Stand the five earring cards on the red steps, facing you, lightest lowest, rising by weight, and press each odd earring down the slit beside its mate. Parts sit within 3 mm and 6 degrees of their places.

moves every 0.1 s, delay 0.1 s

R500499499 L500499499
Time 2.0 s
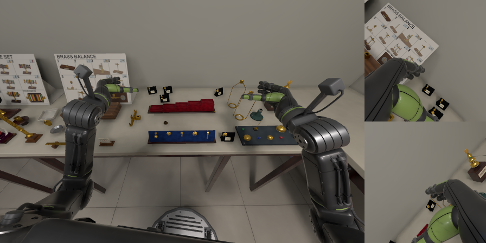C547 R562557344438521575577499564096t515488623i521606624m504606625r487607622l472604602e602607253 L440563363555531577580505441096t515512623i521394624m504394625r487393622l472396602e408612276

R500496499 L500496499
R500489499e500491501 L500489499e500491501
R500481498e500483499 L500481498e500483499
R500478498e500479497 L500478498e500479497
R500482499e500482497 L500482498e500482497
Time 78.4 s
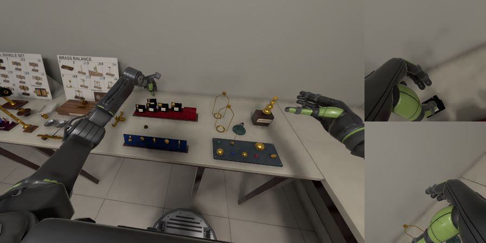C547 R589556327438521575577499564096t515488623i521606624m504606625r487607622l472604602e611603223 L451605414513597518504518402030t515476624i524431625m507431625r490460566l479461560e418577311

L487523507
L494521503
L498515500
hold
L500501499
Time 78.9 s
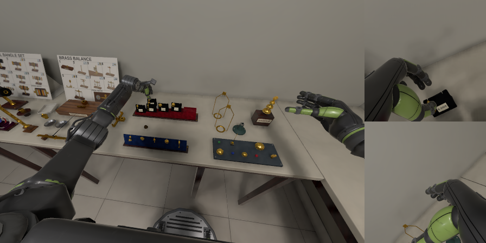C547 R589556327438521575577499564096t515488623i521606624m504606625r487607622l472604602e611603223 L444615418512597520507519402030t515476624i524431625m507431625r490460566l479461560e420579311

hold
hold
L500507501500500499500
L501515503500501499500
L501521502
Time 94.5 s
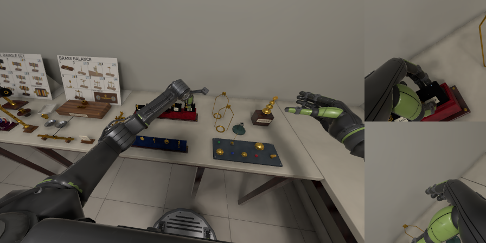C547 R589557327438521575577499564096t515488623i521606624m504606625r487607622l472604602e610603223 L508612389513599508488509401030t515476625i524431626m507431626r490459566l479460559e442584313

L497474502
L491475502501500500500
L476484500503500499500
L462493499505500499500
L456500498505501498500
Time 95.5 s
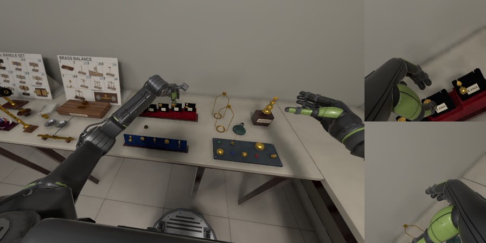C547 R589556327438521575577499564096t515488623i521606624m504606625r487607622l472604602e611603223 L488603391516597517488519403030t515476625i524431626m507431626r490459566l479461560e424586309

hold
hold
L500504500497502500500
L502511502495503501500e504495504
L502517502496503501500
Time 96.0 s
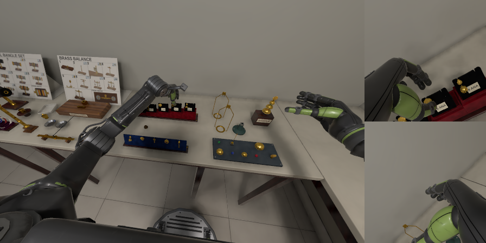C547 R589557328438521575577499564096t515488623i521606624m504606625r487607622l472604602e611603223 L487604391516598515487517402030t515476625i524431626m507431626r490459566l479461560e424586309

L500519501498501500500
L499518499
L499516499500500500500
L499509499
L499502499
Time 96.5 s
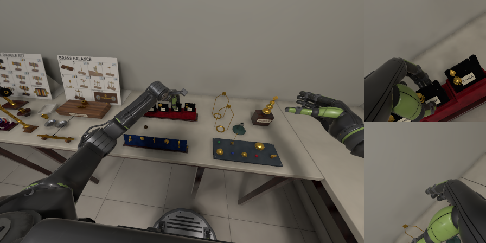C547 R589556327438521575577499564096t515488623i521606624m504606625r487607622l472604602e611603223 L488614391515598511484513402030t515476625i524431626m507431626r490459566l479461560e425588308

hold
hold
Lt500494500i500506500m500506500
hold
Lt500494500i500506500m500506500
Lt500495500i500506500m500506500
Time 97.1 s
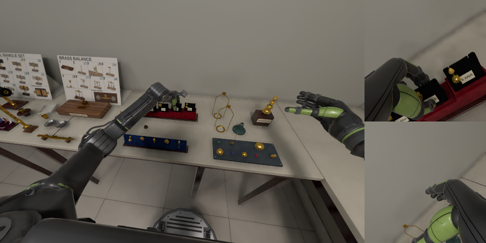C547 R589557327438521575577499564096t515488623i521606624m504606625r487607622l472604602e611603223 L488615391515598511484513402018t515470625i524437626m507437626r490459566l479461560e425588308

Lt500495500i500506500m500506500
Lt500495500i500506500m500506500
Lt500494499i500506499m500507499
Lt500495499i499503499m499503499
Lt501491496i499503498m499503497r500500498l500499498
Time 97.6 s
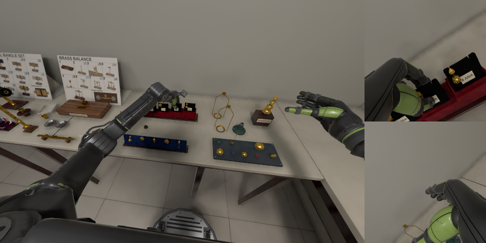C547 R589556328438521575577499564096t515488623i521606624m504606625r487607622l472604602e611603223 L488614391515598511484513402009t515467625i524443626m507443626r490459566l479461560e425588308

Lt501486495i499505498m499505497r500500497l501500497
Lt501487496i499505498l501499497
Li499506498r500500497l501499497
Lr500500497
Lt501489496m500506497l500500498
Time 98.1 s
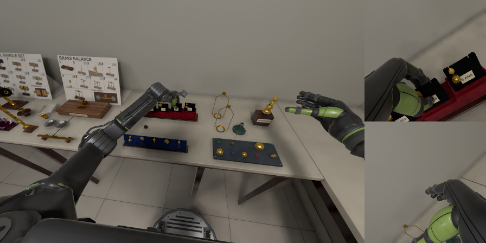C547 R589556328438521575577499564096t515488623i521606624m504606625r487607622l472604602e611603223 L488615391515598511484513402008t515465624i524443625m506442626r490459562l479460556e425588308

Lr500500497l500500498
L499498499
L499496499r500499497l500499498
L499495499501500499500
L499496499502499499500
L499498499503499499500m499505498r499499499l500499498
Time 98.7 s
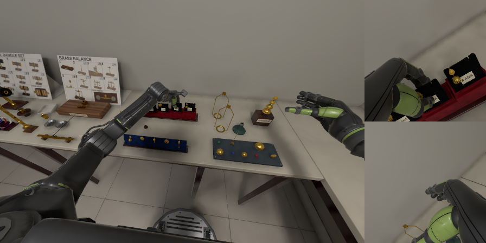C547 R589556328438521575577499564096t515488623i521606624m504606625r487607622l472604602e611603223 L488614391516598511484514402007t515465624i524443625m507443625r490459557l478459552e425588308

L500499499
L499500499502499500500
L499499499502499500500
L499499499503499499500
hold
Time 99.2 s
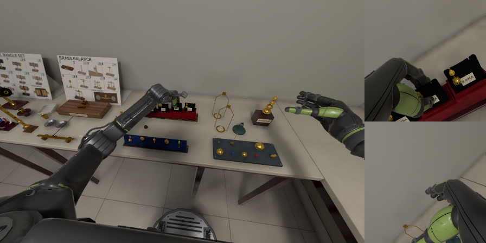C547 R589556327438521575577499564096t515488623i521606624m504606625r487607622l472604602e611603223 L488614391516598515486518403008t515465624i524443625m506443625r490458556l478458551e424589307

L499500499502500499500
L499502499
L499505499
L499506500
L499505499
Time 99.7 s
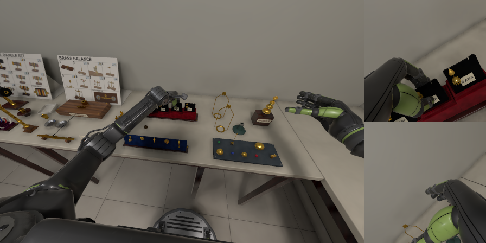C547 R589556328438521575577499564096t515488623i521606624m504606625r487607622l472604602e611603223 L488615391517597518487521403008t515465624i524443625m506443625r490458556l478458551e423591306

hold
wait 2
Lt500494499i499503499m500503499
Lt499500500i500501500m500501500
Lt500502500i500498500m500498500
Lt500504500i500496500m500496500
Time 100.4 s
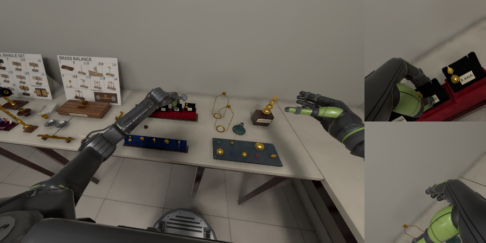C547 R589556328438521575577499564096t515488623i521606624m504606625r487607622l472604602e611603223 L488616392517597519487521403010t515467624i524442626m506442626r490458556l478458551e424591306

Lt500510500i501489500m500489500r500500502l500501501
Lt500511500i500489500m500489500r500501504l501502505
Lt500505500i499493500m500494500r500501503l500501504
Li499498500r500501506l501502504
Ll501501504
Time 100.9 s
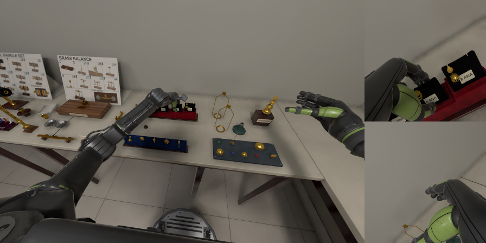C547 R589556328438521575577499564096t515488623i521606624m504606625r487607622l472604602e611603223 L488616391517597518487521403031t515476624i524431625m506431626r490459560l478460555e424591306

Lr500501505l501501504
Lr500500502l500500502
Lr500500501l500500501
Ll500500501
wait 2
L499490500
L499480502
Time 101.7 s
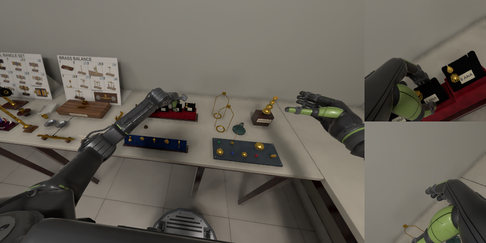C547 R589556328438521575577499564096t515488623i521606624m504606625r487607622l472604602e611603223 L488616391517597518487521403030t515475624i524431626m506431626r490460566l478461560e423591306

L498474502
L495475502
L481481502
L467490501
L459497501499500501500
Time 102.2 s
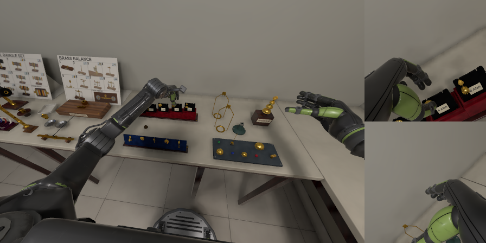C547 R589557327438521575577499564096t515488623i521606624m504606625r487607622l472604602e610603223 L485606393517597518487521403030t515475624i524431626m506431626r490460566l478461560e422587308

L460499501e475494493
L469501500499500500500
L481502500
L491502499
hold
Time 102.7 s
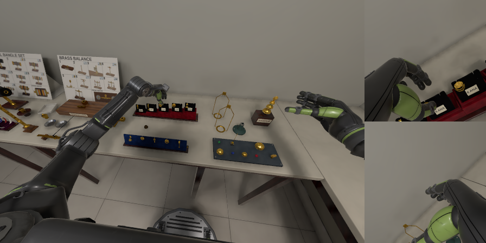C547 R589556328438521575577499564096t515488623i521606624m504606625r487607622l472604602e611603223 L469606394516597517487519403030t515475624i524431626m506431626r490460566l478461560e411585305

hold
hold
L501506499
L502514499500500501500
L502519499
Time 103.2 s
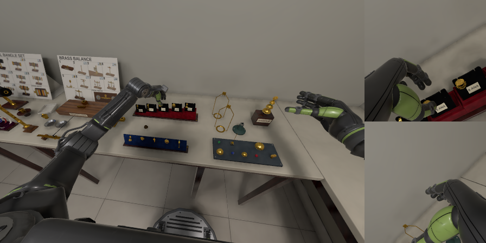C547 R589556328438521575577499564096t515488623i521606624m504606625r487607622l472604602e611603223 L468608394516597517487519403030t515475624i524431626m506431626r490460566l478461560e411586304

L501519500
L499518500
L499514499
L499508498
L499502499
